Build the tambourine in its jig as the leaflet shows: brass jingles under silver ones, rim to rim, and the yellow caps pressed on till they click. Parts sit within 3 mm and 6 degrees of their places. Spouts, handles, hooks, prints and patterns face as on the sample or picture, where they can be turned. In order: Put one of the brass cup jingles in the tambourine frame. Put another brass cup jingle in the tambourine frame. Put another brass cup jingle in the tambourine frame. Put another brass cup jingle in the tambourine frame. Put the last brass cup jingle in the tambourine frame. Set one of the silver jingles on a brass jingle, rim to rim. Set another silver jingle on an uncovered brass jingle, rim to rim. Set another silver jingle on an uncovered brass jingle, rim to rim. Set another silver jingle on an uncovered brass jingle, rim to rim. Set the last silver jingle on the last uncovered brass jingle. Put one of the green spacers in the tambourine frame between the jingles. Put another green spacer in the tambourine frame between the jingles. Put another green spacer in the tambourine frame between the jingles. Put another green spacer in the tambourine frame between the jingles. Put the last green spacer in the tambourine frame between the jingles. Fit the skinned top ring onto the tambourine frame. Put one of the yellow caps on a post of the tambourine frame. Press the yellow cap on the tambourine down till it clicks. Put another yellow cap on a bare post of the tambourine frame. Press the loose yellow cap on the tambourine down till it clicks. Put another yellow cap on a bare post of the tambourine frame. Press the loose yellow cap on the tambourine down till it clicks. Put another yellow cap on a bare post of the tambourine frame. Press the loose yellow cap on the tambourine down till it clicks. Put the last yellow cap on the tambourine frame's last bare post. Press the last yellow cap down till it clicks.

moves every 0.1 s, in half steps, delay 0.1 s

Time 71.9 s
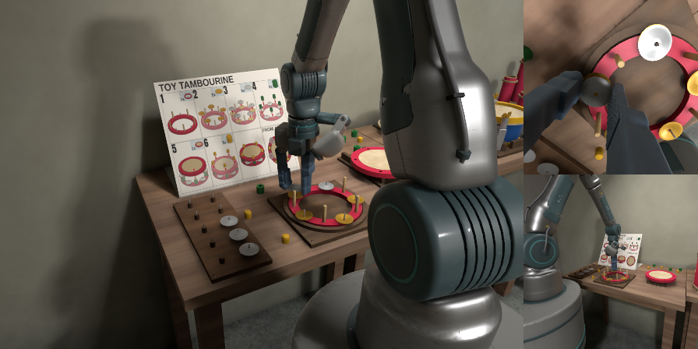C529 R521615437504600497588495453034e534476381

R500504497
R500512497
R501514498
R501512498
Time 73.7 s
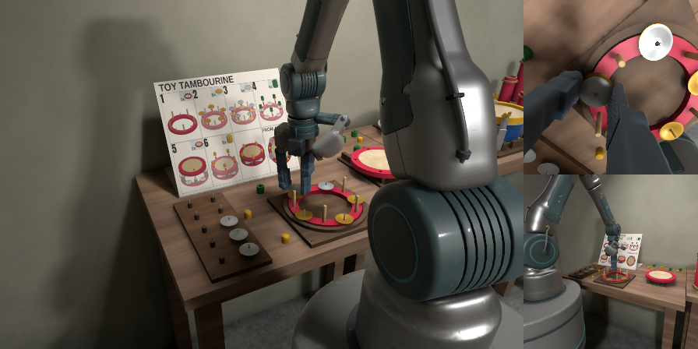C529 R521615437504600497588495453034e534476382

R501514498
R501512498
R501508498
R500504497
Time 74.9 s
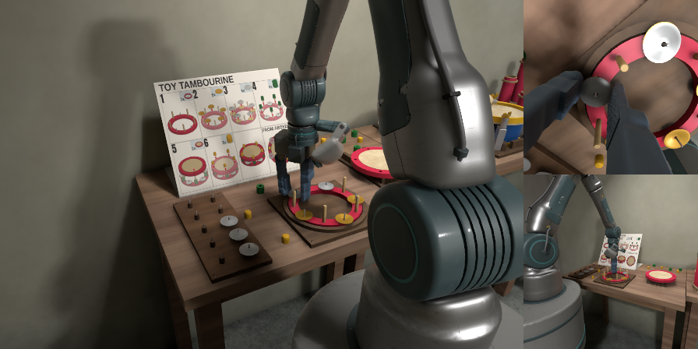C529 R521619437504600497588495453035e533477384

hold
hold
R500496497
R501492498
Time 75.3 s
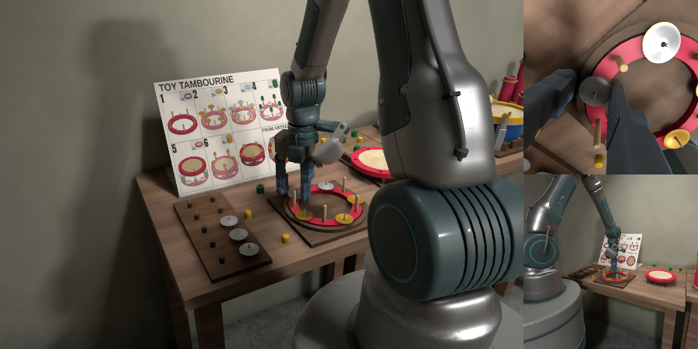C529 R521619437504600497588495453041e533477384

R502484497
R502470497
R499460494500504500500
R490456490500514500500
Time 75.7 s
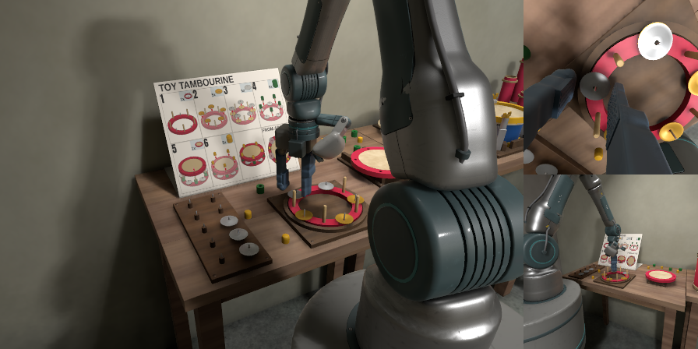C529 R522613437504600497587495452041e534475380

R484458485500524500500
R481460482500532500500
R481464479498538499500
R479466478498538499500
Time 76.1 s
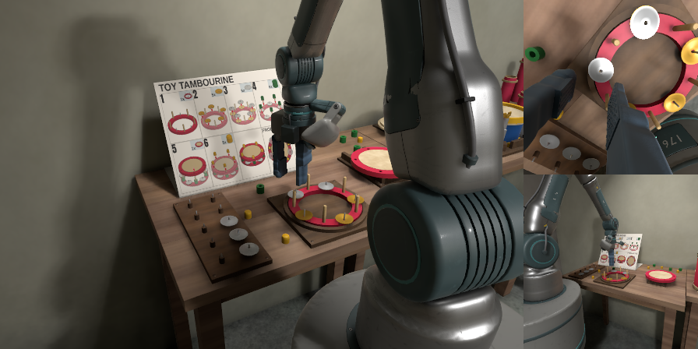C529 R518606434504600497576495436041e534472374

R476470476500538500500
R474474472499538502500
R472480470499538502500
R471486469500538500500
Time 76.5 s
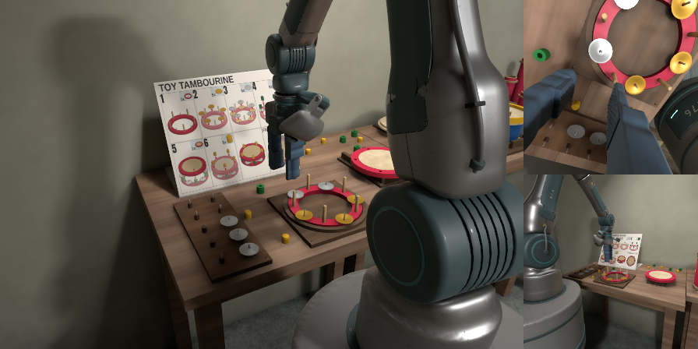C529 R512599428503600495551494414041e534469366

R470490471500538500500
R468492470500538500500
R469496468499538502500
R469498468499538502500
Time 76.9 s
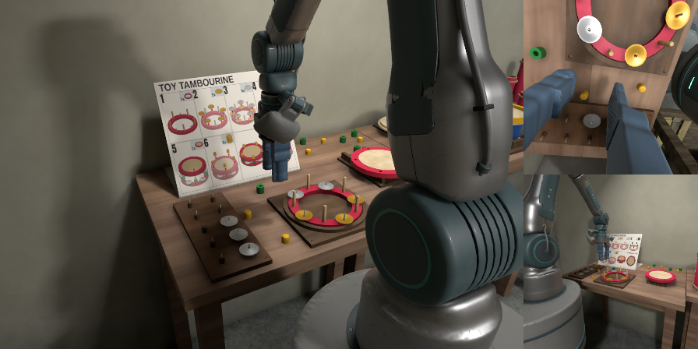C529 R505598421502600494524494403041e533467362

R469500468500538500500
R469502468500538500500
R469504468500538503500
R468508470500538503500
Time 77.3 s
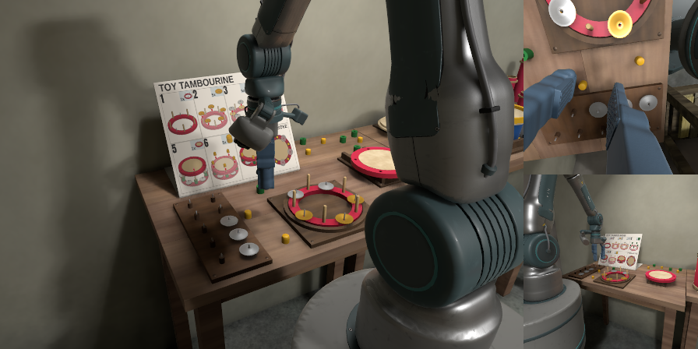C529 R498599414500600494496494400041e531467359

R470512471499538502500
R472516470500536500500
R474520472500536500500
R476522473499538502500
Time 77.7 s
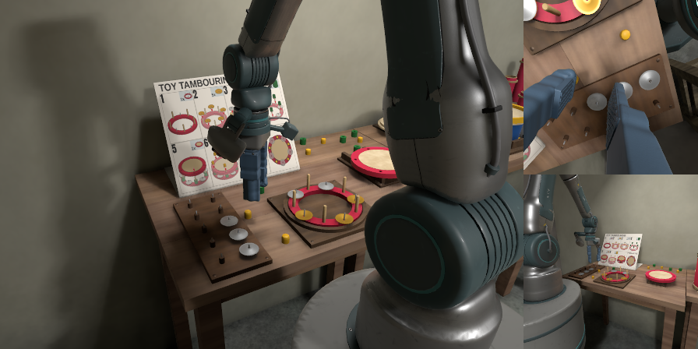C529 R491603408499600495468495405041e528467359

R476524476499538502500
R476526476502538501500
R477528477502536501500
R477528477499532502500
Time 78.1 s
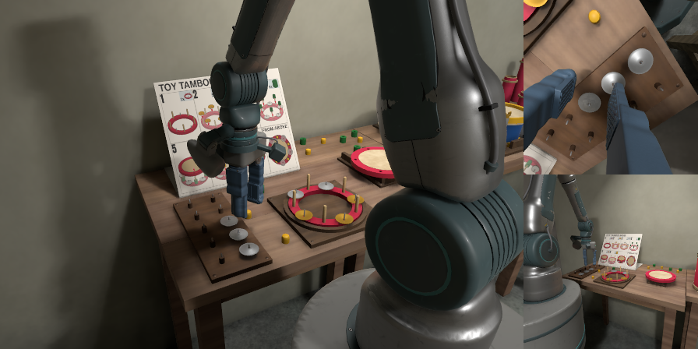C529 R486608404498600495445495417041e525468360

R481526479499524502500
R485520483
R492512488
hold
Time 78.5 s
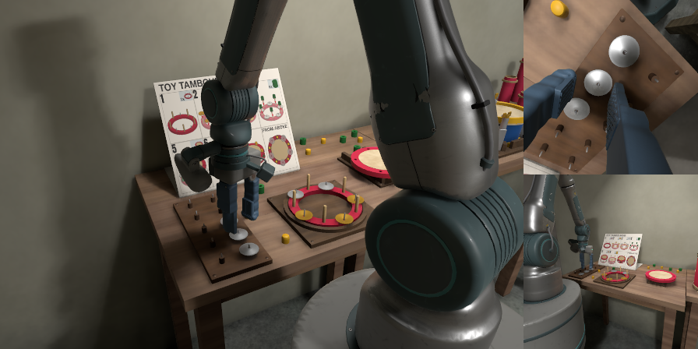C529 R482614400497600495434495425041e519470363

hold
hold
hold
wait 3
R504510498
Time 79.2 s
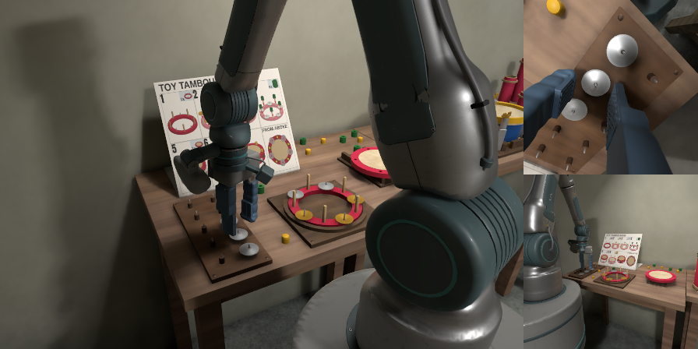C529 R482614400497600495434494425041e519470363

R504524498
R501528498
R501522498
R503512500
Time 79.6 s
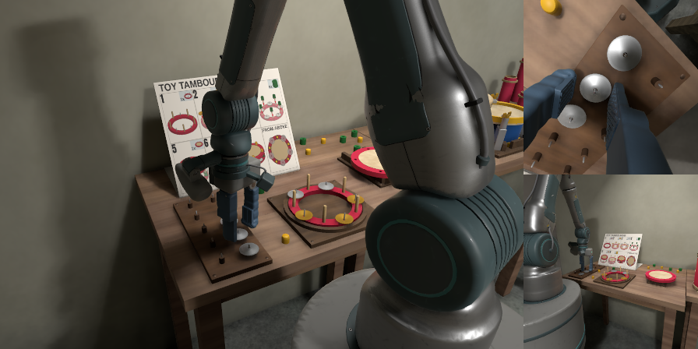C529 R482619400497600495434494425041e516473366

hold
R503498500
R502498501500502500491
hold
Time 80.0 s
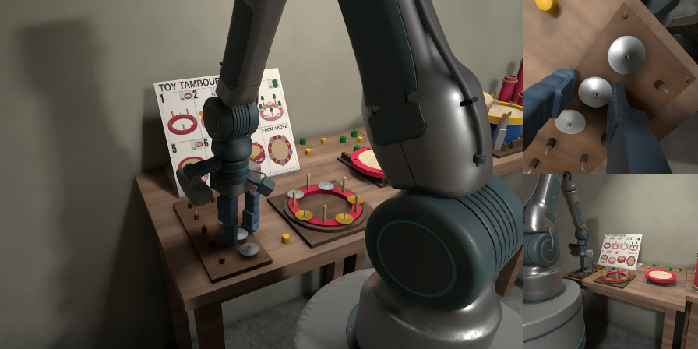C529 R483621400497600495434494425041e516473367

R501498498
hold
R501496498502498501496
R503490500
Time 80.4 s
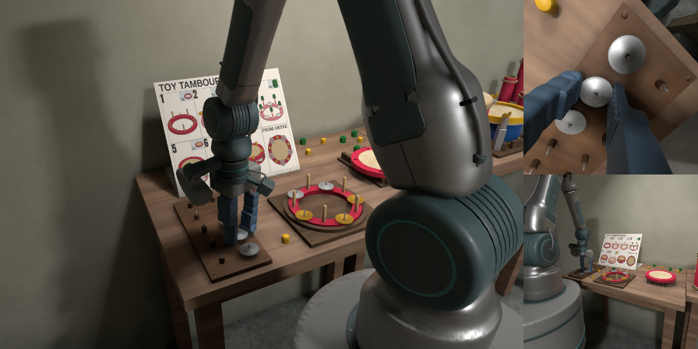C529 R483621400497600495433494426034e516473367

R503480500500500500500
R501468498
R504458501500502500500
R527460511500506500500
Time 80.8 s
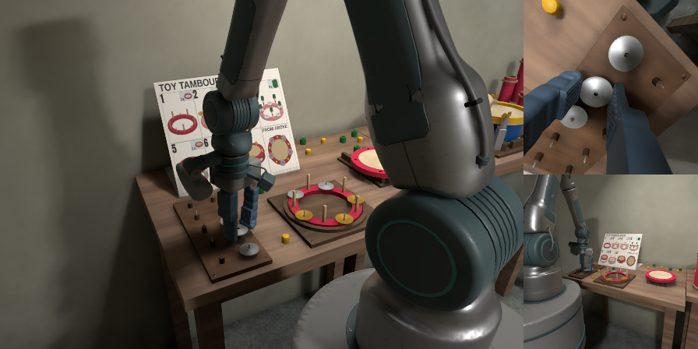C529 R483616400497600496434494425034e520470363

R553470524500514500500
R575482537500522500500
R589490545501528498500
R595494547501532498500
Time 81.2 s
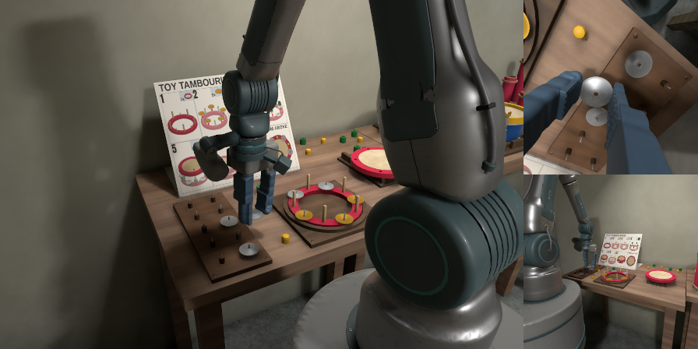C529 R495610406495600496425494434034e529468362

R596496546500532497500
R595498545500532497500
R594500546501532498500
R595500547501532498500
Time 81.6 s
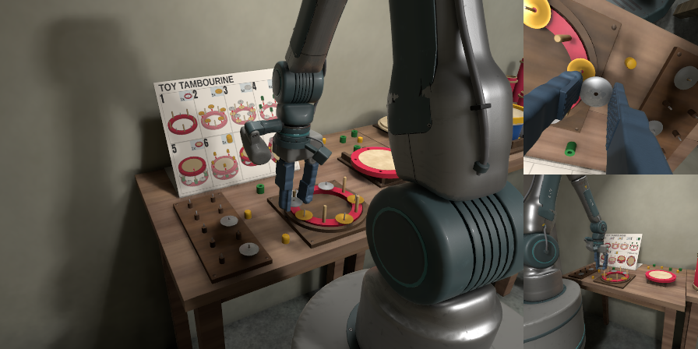C529 R515610417494600496411493454034e537468366

R595500547502532497500
R592506545501532496500
R586510543500530497500
R573514537501522498500
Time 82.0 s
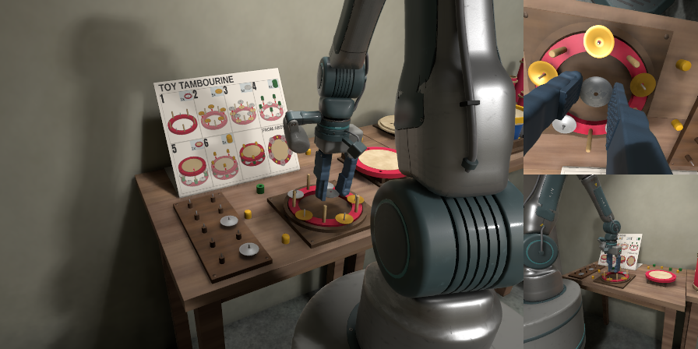C529 R535611427494600498403494477034e545470373

R557516528501514498500
R538514517501508498500
R521508512
R509502505
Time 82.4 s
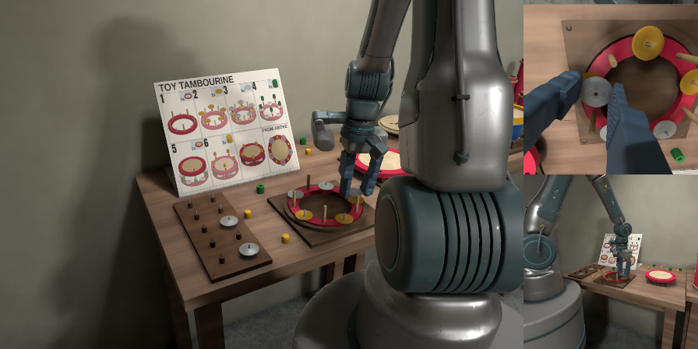C529 R546614432494600498401493486034e549473378

hold
hold
hold
hold
R497498498
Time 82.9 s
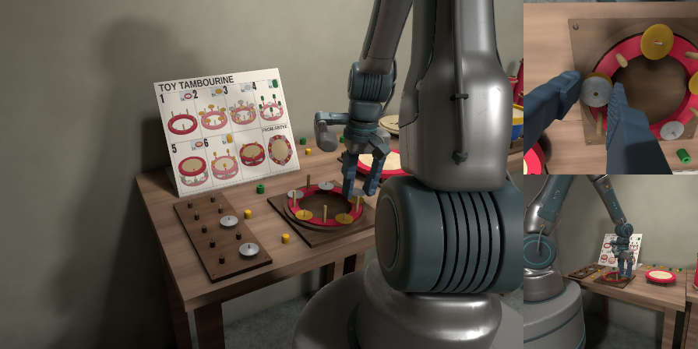C529 R547615433494600499401494486034e549473378

hold
hold
hold
R498506499
R497514498
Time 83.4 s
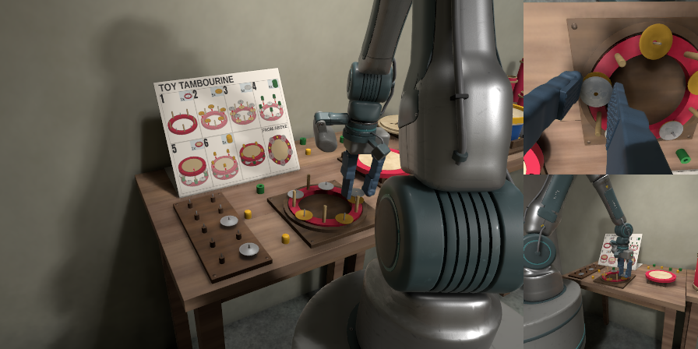C529 R547615433494600499401494486034e549473378

R498514499
R500510497
R500508497
R498506499
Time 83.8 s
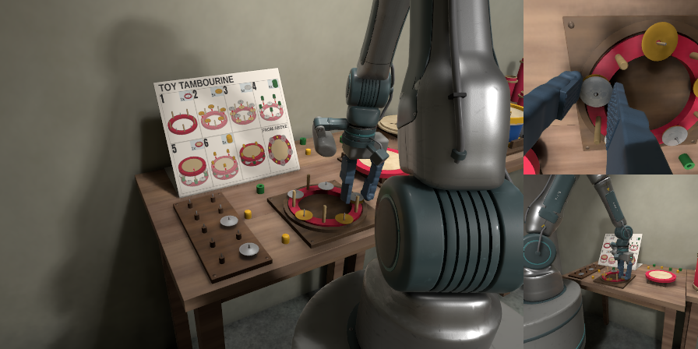C529 R546618432494600498401494486034e549474381

hold
hold
hold
R500500497500500500510
R500500497500500500507
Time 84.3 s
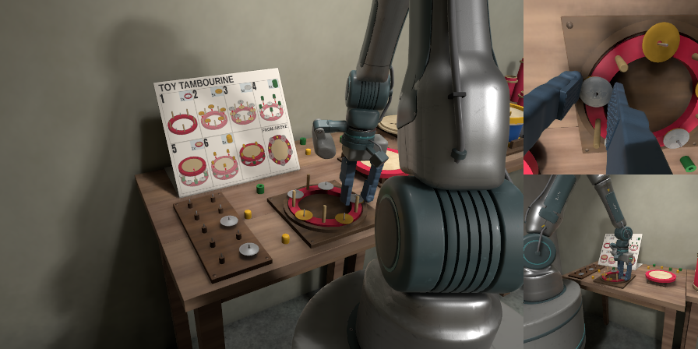C529 R546619433494600499401494486034e548474381

hold
R500498500
R498494499
R497490498
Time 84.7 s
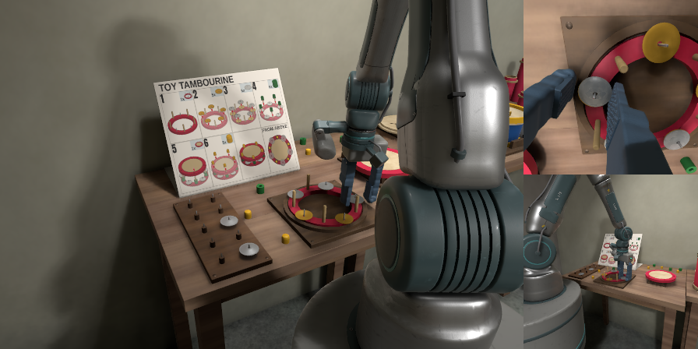C529 R546619433494600498401494486041e548474381

R497482498
R498468499
R487456497500504500500
R463448491500514500500
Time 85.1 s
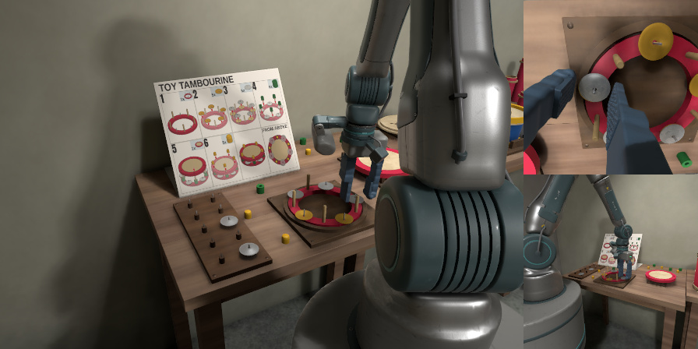C529 R546614433494600499401494487041e548472376

R439450487500522500500
R417456483500530500500
R404468480500536500500
R398484478500538500500
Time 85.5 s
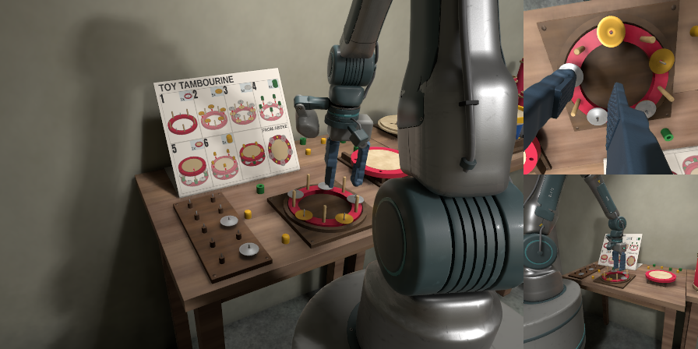C529 R531604430495600500400495506041e541468366

R395496478499538502500
R394498480500538503500
R394500480500538503500
R395506478500538503500
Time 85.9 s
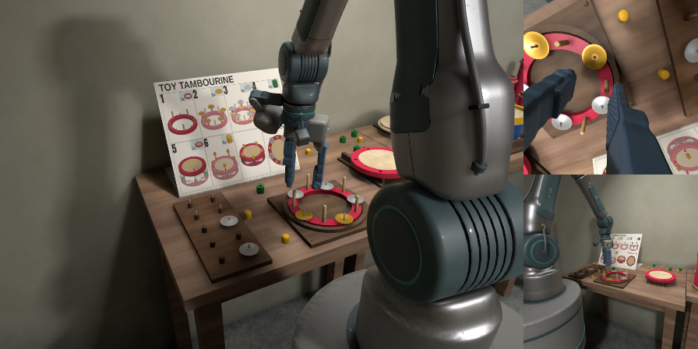C529 R508603425496600501406496534041e533468365

R399518479500538503500
R404528480500538503500
R414536483499534502500
R430538485499524502500
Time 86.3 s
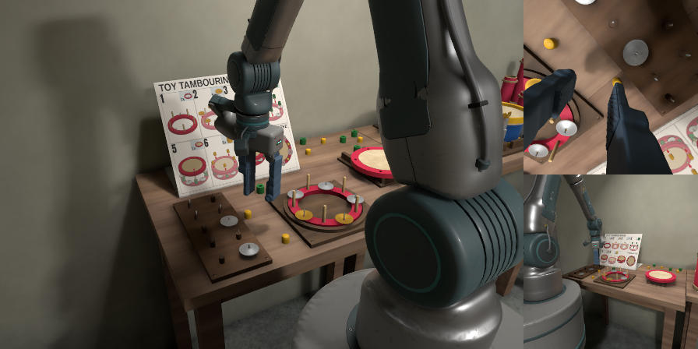C529 R487608421497600503419496559041e522472368

R450532489500514503500
R469520494
R485510496
hold
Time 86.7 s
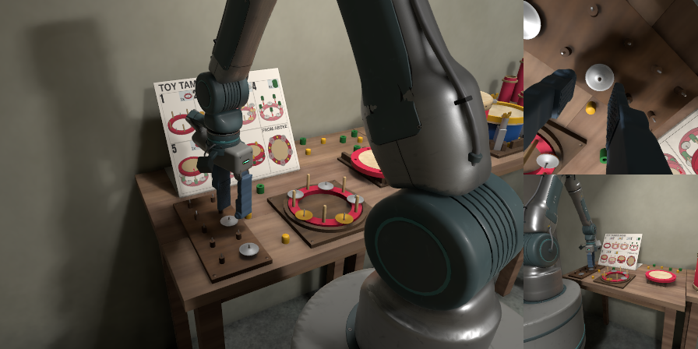C529 R477614419497600503425496566041e516475371

hold
R501498498
hold
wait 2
R504498501
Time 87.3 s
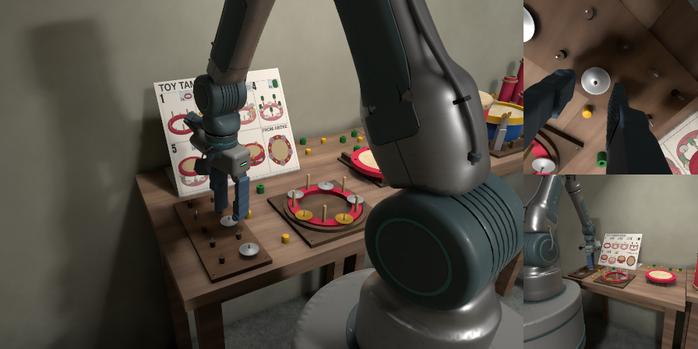C529 R477615419496600503425495566041e516475371

hold
hold
hold
R501508498
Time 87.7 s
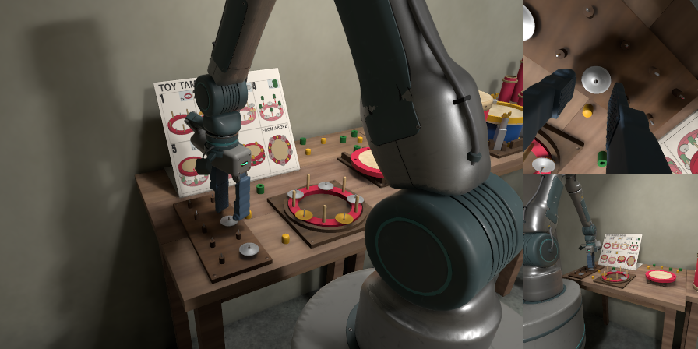C529 R477615419496600503425495566041e516475371

R503522500
R503526500
R501522498
R502512497
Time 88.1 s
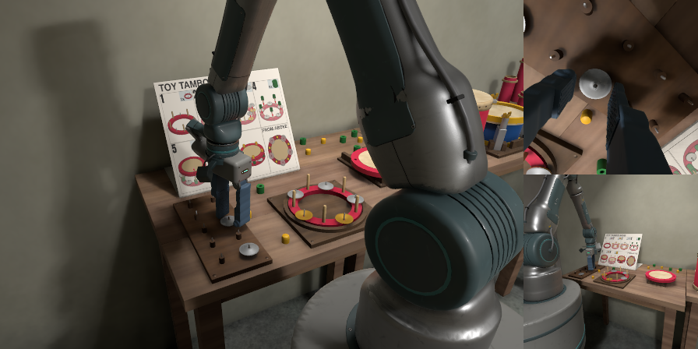C529 R477620419496600503425495566041e513477374

R504504495
hold
hold
hold
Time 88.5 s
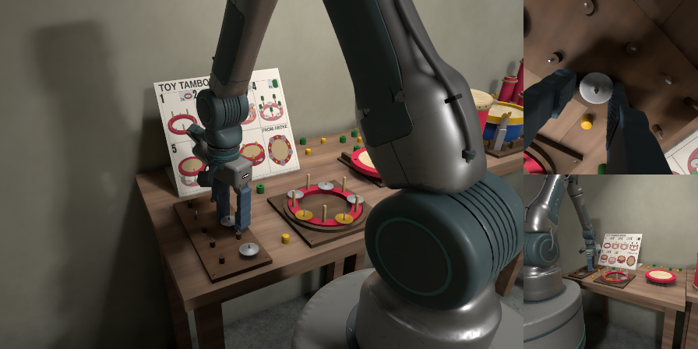C529 R477621419496600503425495566041e513477374

R503496500500502500491
hold
R501498498500500500500
R501498498500500500496
hold
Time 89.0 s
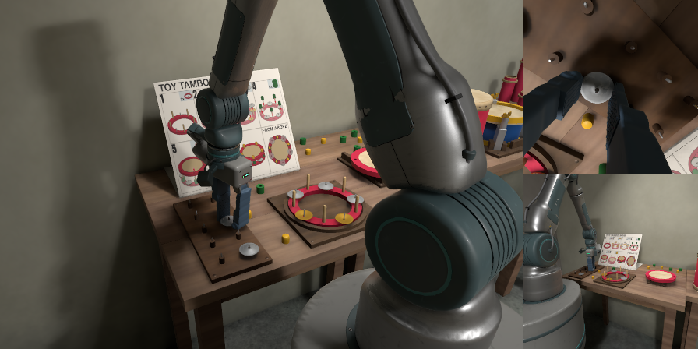C529 R477621419496600503425495566034e513477374

hold
R501494498
R501486498
R503474500
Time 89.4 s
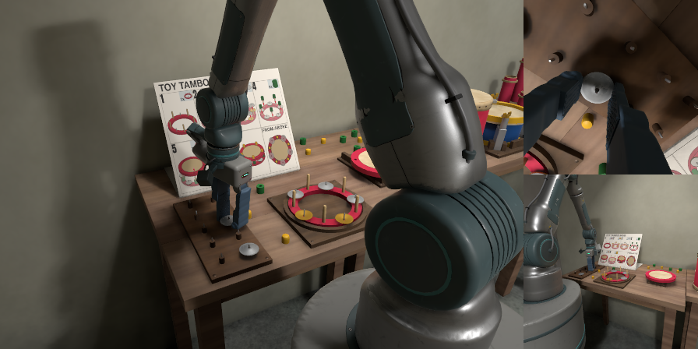C529 R477620419496600503426495567034e514477374

R503462500
R510452500
R523446500500504500500
R550454499500508500500
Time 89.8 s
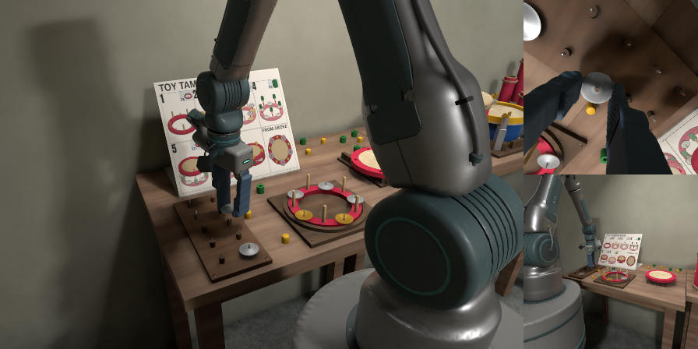C529 R480610419496600503426495567034e519472368

R579474497500512500500
R598492499500514500500
R605498499500516500500
R605498499500516497500
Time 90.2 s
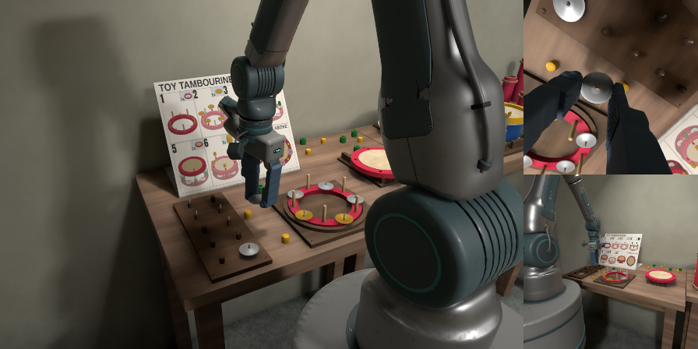C529 R499607419495600503434494575034e530468364

R604498498500514497500
R604498498500514497500
R604498498501514498500
R601500498501514498500
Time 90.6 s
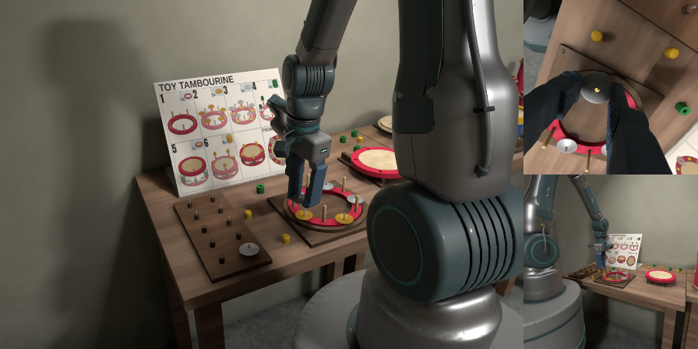C529 R521607419496600503442495581034e539466361

R598502499500514497500
R582514499500512497500
R557530499500510497500
R531534499
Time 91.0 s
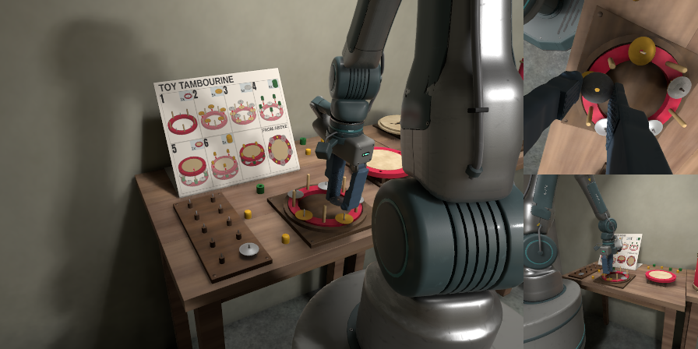C529 R538610419496600504450495586034e545467364

R513528500
R504516498501500498500
hold
hold
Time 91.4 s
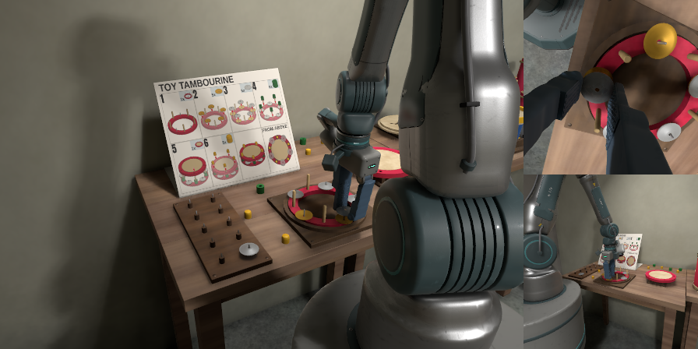C529 R540615419497600504450495587034e545468368

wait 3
R498498499
hold
R498498499
hold
hold
R500506500
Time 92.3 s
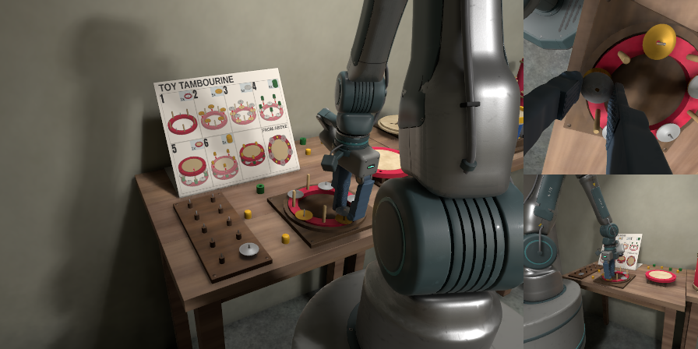C529 R540615419497600504450495587034e545468368

R500512500
R501514498
R500510497
R500508497
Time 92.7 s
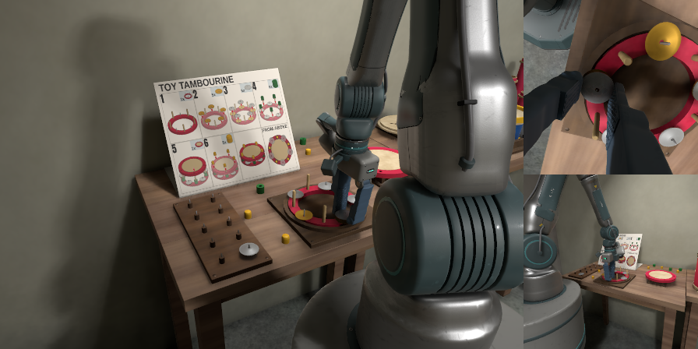C529 R540618419497600504450495587034e545469371

R500506500
hold
hold
R500498497
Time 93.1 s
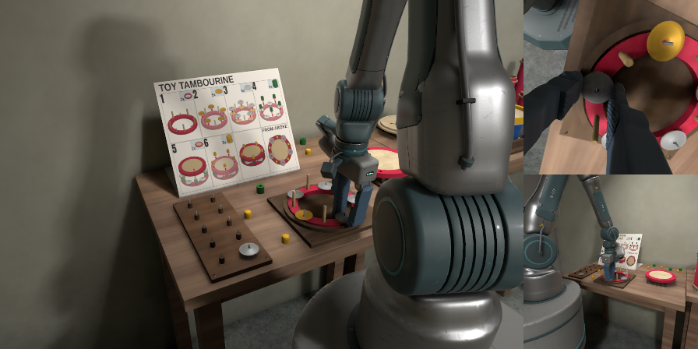C529 R540619419497600504450495587034e544470372

hold
hold
hold
R500498497500500500510
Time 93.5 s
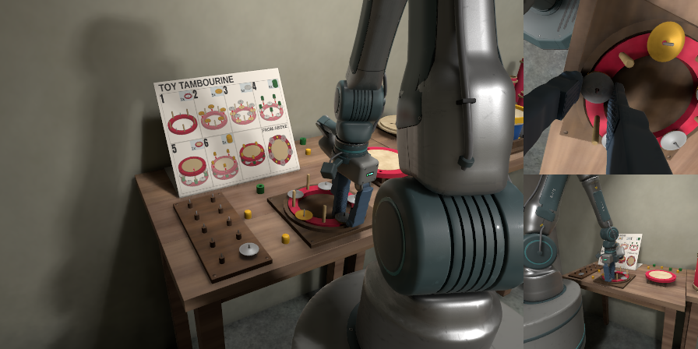C529 R540619419497600504450495587034e544470372

R500498497500500500507
hold
R500498500
R500496500
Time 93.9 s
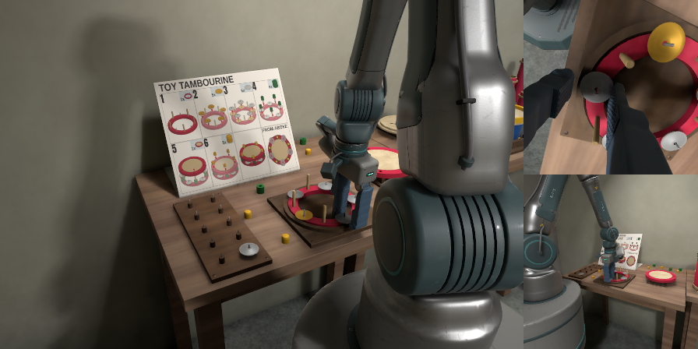C529 R540619419497600504450495587041e544470372

R499492502
R499482502
R500468500
R489456494500504500500
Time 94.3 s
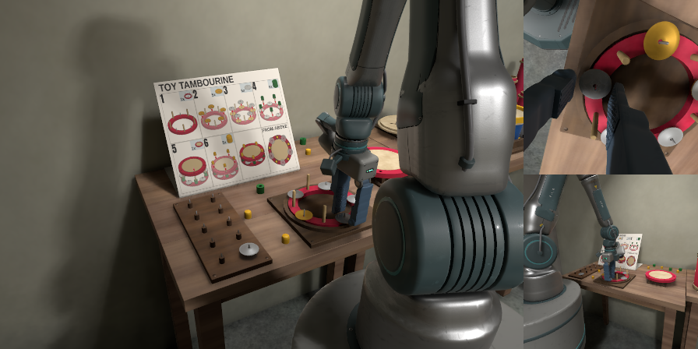C529 R540615420497600504450495587041e545468368

R471452485500508500500
R449452475500514500500
R429456464500520500500
R417468460500524500500
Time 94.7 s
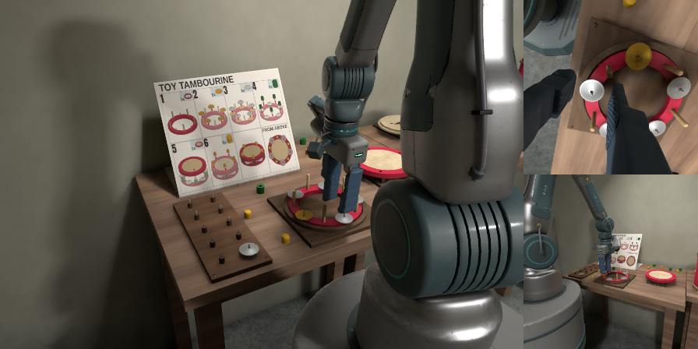C529 R530605415498600504460495591041e542464356

R410484456500524500500
R408498455499524502500
R408508455499524502500
R412520456499524502500
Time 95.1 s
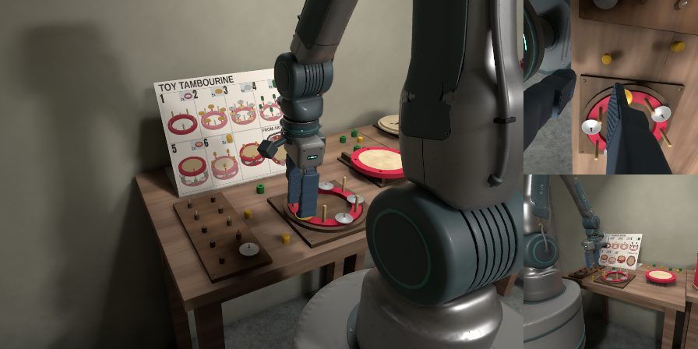C529 R510604406500600505477495597041e537464351

R417532460500524503500
R429536464499522504500
R444536471498516503500
R461528479499510502500
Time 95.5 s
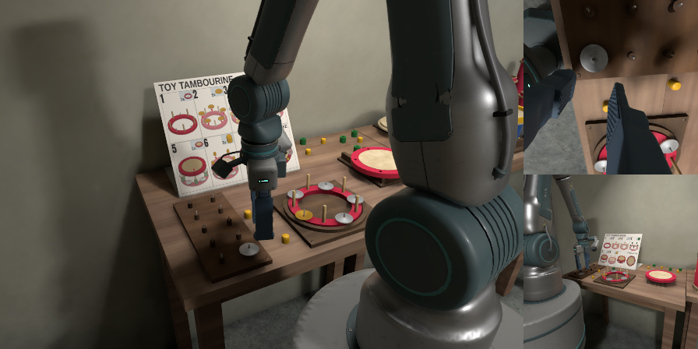C529 R495611398501600505493495600041e527466356

R476518486
R488508493
R497502498
hold
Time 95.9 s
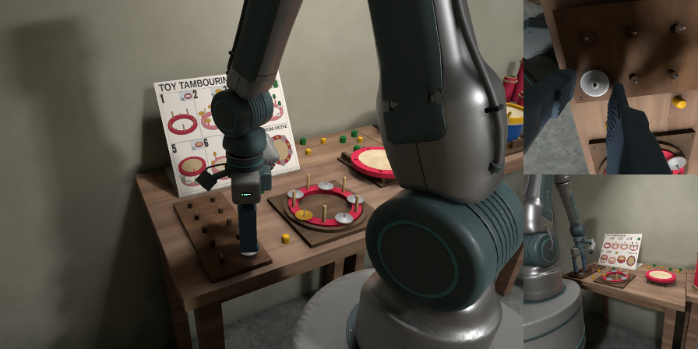C529 R491614397501600505494495600041e523468357

hold
hold
hold
R504498498
hold
